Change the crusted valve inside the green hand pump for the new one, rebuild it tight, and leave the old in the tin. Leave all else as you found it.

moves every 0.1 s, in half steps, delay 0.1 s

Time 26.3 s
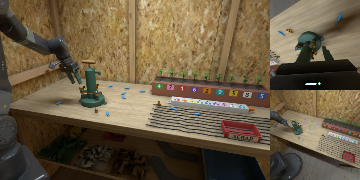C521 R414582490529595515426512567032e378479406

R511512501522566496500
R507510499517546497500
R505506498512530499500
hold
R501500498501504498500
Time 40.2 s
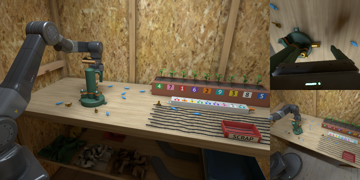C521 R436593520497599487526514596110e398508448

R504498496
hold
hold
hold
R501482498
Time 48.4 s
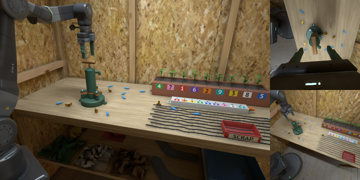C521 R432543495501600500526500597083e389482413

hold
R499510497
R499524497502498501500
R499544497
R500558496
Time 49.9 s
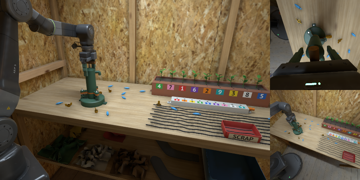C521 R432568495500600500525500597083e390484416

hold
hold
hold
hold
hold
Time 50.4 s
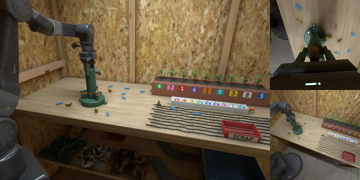C521 R432567495500600500525500597057e390484416

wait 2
R500486496
R500474496
R499458497
R499450497
R501440498
R494440499
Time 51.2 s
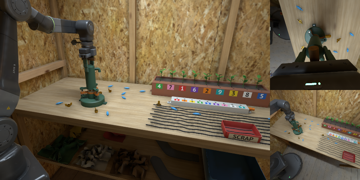C521 R432560495500600500525500597057e390483414

R460456509
R419476520
R390488528
R380494529
R382510530
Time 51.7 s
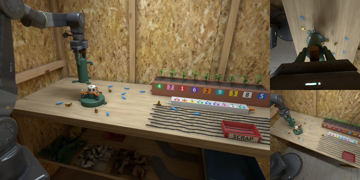C521 R413553500500600500525500597057e382482413

R387530528
R408562523500502500500
R431586517
R455596509
R471590504
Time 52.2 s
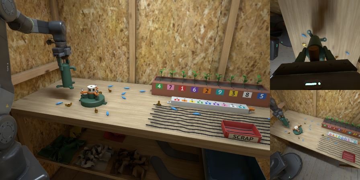C521 R389569507500600500526500597057e375484420

R487570500
R495550497
R499528497
R500514496
R501502498
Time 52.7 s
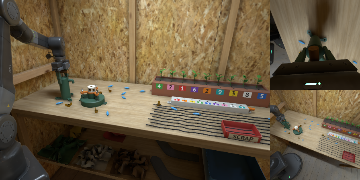C521 R385586508500600500526500597057e374487424

hold
hold
hold
R500500496500500500521
hold
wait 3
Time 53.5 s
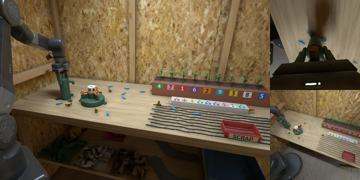C521 R386587508500600500526500597063e374487425

R501498498
R501488498
R501474498
R499450497
R499422497
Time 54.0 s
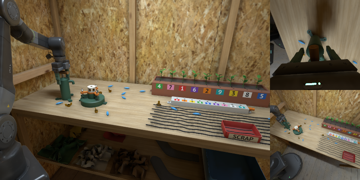C521 R386583508500600500526500597078e374486423

R500410496
R501414498
R511436496500492500494
R526464493500476500500
R550494485500452500500
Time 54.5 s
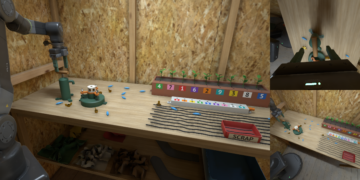C521 R387563507500600500521500598078e375483417

R576524478500428500500
R593544475500412500500
R598550473500404500500
R598552473500402500500
R599552471500402500500
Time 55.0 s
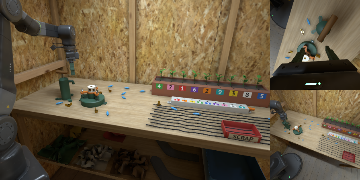C521 R409572502499600500450500587072e384484419

R594550473500408500500
R581544476501420498500
R561532481501438498500
R540520487501458498500
R521508493501476498500
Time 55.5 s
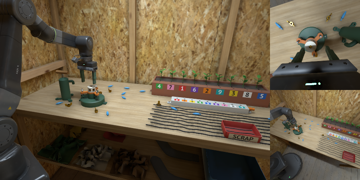C521 R430584497499600500405499532072e392487422

hold
hold
hold
hold
R501512498
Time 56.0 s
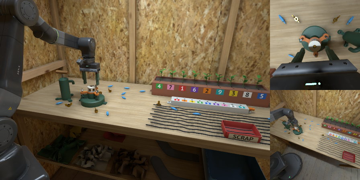C521 R432585496500600500403500526072e392487422

R501526498
R501544498
R499554497
R499554497
R499544497500500500500
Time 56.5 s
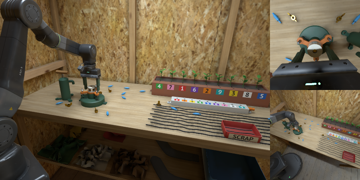C521 R432596497500600500403500526072e394490427

R499530497
R501516498
R499508497
R499502497
hold
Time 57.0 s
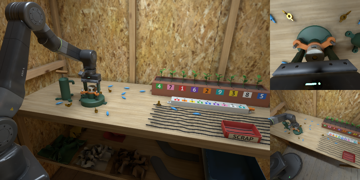C521 R432601496500600500403500526072e394491429

R501498498500500500473
hold
hold
hold
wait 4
R499484497
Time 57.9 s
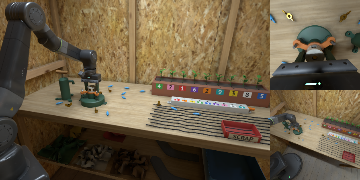C521 R432601496500600500403500526058e395492429

R499470497
R499458497
R501450498
R501446498
R499448497
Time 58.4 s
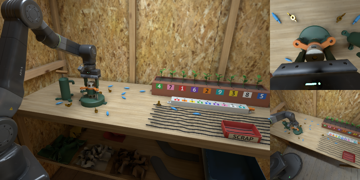C521 R432592496500600500403500526058e393489425

R499448497
R504446496
R536458487
R571474475
R598488466
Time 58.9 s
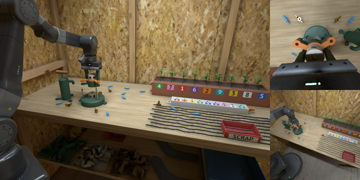C521 R440581494500600500403500526058e395487421

R609494461
R615504459
R614518461
R598546466
R577574471
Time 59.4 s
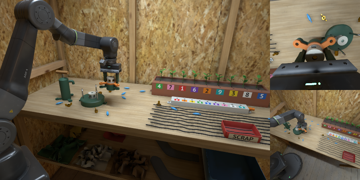C521 R469586485499600500403499526058e410492423

R553590479
R531588487
R513570493
R504550496
R499530497
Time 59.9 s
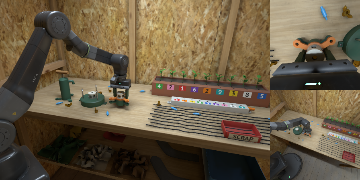C521 R478607482500600500403500526058e419500429

R498516499
hold
R498498499
hold
hold
R498500499500500500510
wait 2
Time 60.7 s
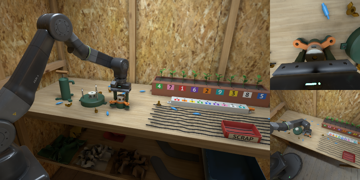C521 R478610482500600500403500526058e420501430

hold
R499498497
R499498497
R499490497
R498478499
R498456499
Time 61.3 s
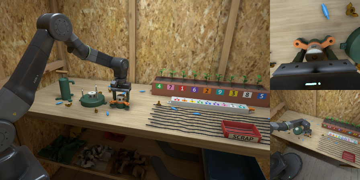C521 R478608482500600500403500526068e419500429

R498434499
R496428500
R488438505
R470460521500500500496
R441480538
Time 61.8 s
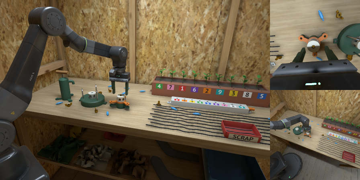C521 R475593484500600500403500526068e414495425

R413494548
R396502546
R389506538
R387508524
R396508511
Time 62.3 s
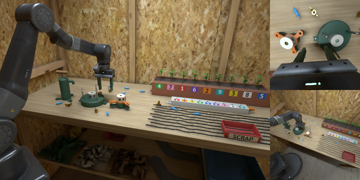C521 R448594495500600500403500526064e401492427

R411506503
R436504499
R459502497
R479500498
hold
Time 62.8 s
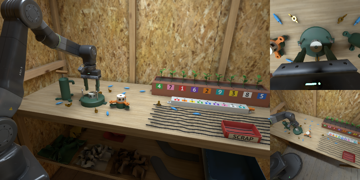C521 R432595495500600500403500526064e393489425

hold
R499498497
hold
R499504497
R499514497
R499524497
R499530497
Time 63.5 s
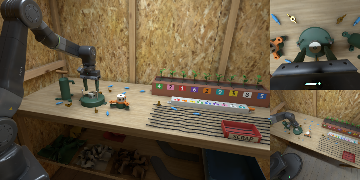C521 R432597495500600500403500526064e394490427

R499528497
R499520497
R499510497
hold
hold
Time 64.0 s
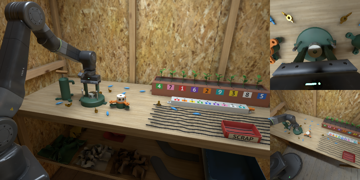C521 R432603495500600500403500526064e394491429

R501498498500500500470
hold
hold
hold
hold
hold
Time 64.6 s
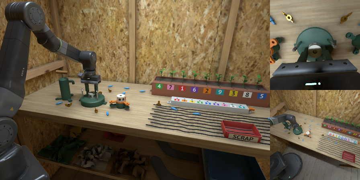C521 R432603495500600500403500526046e394491429

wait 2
R499484497
R499466497
R499452497
R499444497
R498432495
R496428489
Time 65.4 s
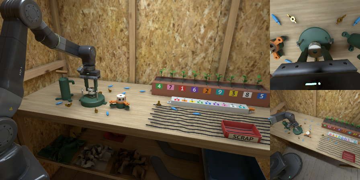C521 R432590495500600500403500526046e393488423

R491446473
R485470454
R473490424
R463504403
R464536406
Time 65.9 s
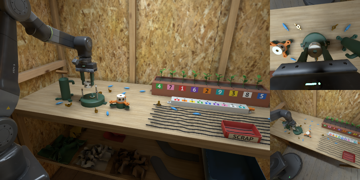C521 R427583482500600500403500526046e388480408

R471570423
R483594449
R491598469
R495584484
R497560492
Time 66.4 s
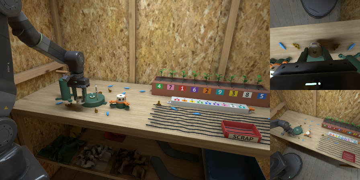C521 R422606467500600499403500526046e388481411

R499538497
R499522497
hold
hold
hold
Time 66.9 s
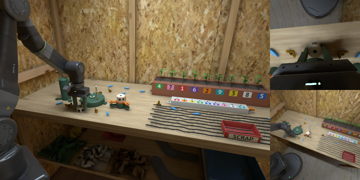C521 R422611467500600500403500526046e389483415

R501500498500500500514
hold
hold
hold
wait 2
R498490499
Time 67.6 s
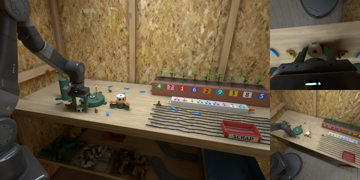C521 R422611467500600500403500526060e390483415

R498476499
R502454501503500499472
R503428504505500498500
R504406513510500498500
R510394525518500496500
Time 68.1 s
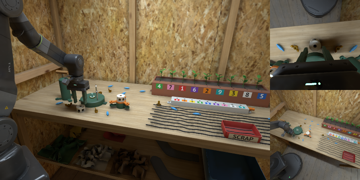C521 R422597469501600504403500526032e386479404

R517404542523500494500
R523430561523500494500
R529472572523500494500
R529514575523500494500
R525544566521500493500
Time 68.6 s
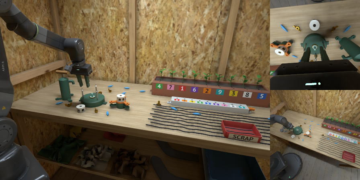C521 R428583485506597525403500526032e386478402

R518558549519500494500
R511554528515500496500
R506538514510500498500
R502522505507500499500
R500508500
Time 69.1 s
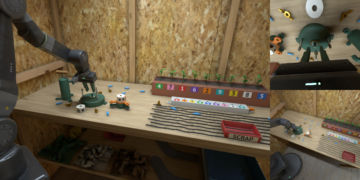C521 R431595493509593536403499526032e389481411

hold
hold
R501508503
R504518506
R504526511
R504528511
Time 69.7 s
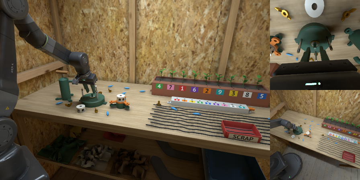C521 R432598494509593536403499526032e390483414

R501524507
R500516504
hold
R501500498
R501498498500500500468
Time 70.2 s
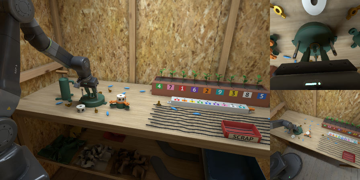C521 R432603496509593536403499526032e391484417

hold
hold
hold
hold
hold
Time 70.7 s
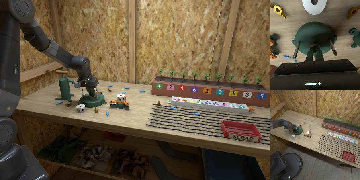C521 R432603496509593536403499526010e391484417

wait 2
R499484497
R499470497
R499454497
R503444495
R516430486500502500500
R533424474500504500500
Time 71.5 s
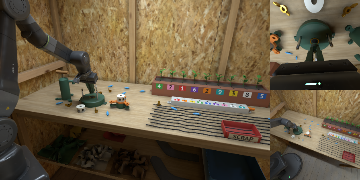C521 R433592496509593536403499526010e390481410

R559436454500506500500
R581454437501510498500
R594472429500512500500
R598484424498512499500
R599492422498512499500
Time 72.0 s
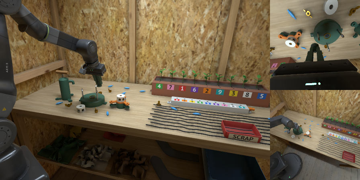C521 R452579481512593535406499534010e394478399

R598494424501512498500
R598496424501512498500
R599498422498512499500
R599498422498512499500
R598498424500512500500
